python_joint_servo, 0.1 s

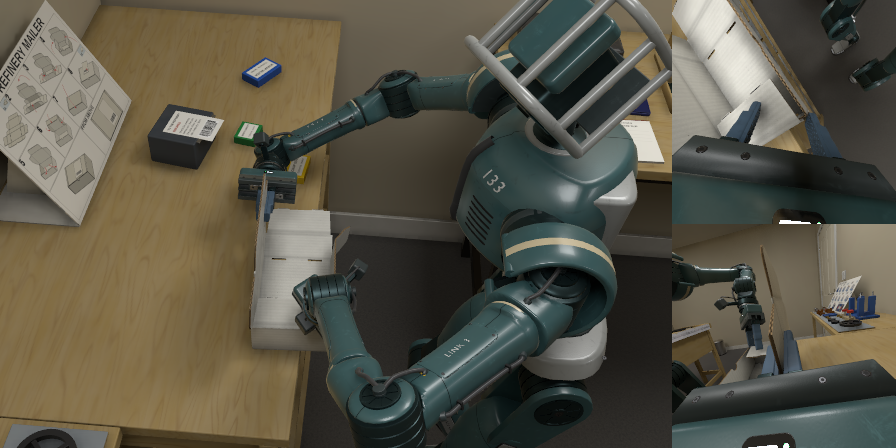R joints 49 40 -68 71 -9 69 -115, 491 -89 1001, -5 98 18, 100 4 6, 3. L joints 94 49 -115 124 -98 44 -65, 371 94 926, 9 -43 -90, -63 67 -38, 63. Torso joints 436. Base. Camera 319 939 2050, 2 -70 -72, -100 -7 3
right.servo_j([0.854, 0.702, -1.191, 1.238, -0.154, 1.201, -2.004])
right.gripper.move(0.003)
left.servo_j([1.643, 0.853, -2.011, 2.157, -1.718, 0.774, -1.127])
left.gripper.move(0.063)
torso.move(0.436)
base.move(0.000, 0.000, 0.000)

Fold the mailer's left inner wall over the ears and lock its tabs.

right.servo_j([0.845, 0.695, -1.196, 1.223, -0.151, 1.208, -2.000])
right.gripper.move(0.001)
left.servo_j([1.650, 0.815, -2.010, 2.090, -1.572, 0.807, -1.371])
left.gripper.move(0.060)
torso.move(0.433)
